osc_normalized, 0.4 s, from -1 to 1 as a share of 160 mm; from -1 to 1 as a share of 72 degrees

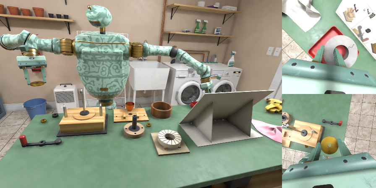R 450 -293 246, 45 21 -87, 44 -90 1, 53. L 338 759 88, 34 28 -90, 64 -76 0, 32. Base. Camera 1195 81 493, -90 18 -39, 17 98 6

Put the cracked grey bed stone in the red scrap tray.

[0.000, 0.000, 0.000, 0.000, 0.000, 0.000, 0.22, 0.000, -0.048, -0.249, -0.003, -0.001, 0.001, 1.00, 0.000, 0.000, 0.000]
